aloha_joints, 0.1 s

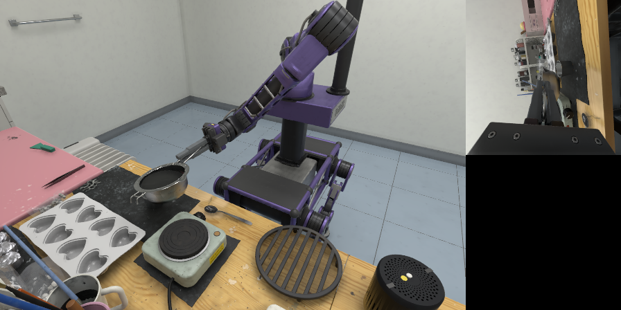R joints -36 67 -43 133 18 -76 -38, 560 -101 110, 95 -25 -16, -10 23 -97, 4. Torso joints 74. Camera 992 366 501, -70 -48 -53, -55 83 -2
[-0.633, 1.169, -0.747, 2.327, 0.316, -1.331, -0.657, 0.05, 0.074]

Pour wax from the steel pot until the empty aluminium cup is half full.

[-0.632, 1.173, -0.744, 2.326, 0.326, -1.343, -0.654, 0.00, 0.074]
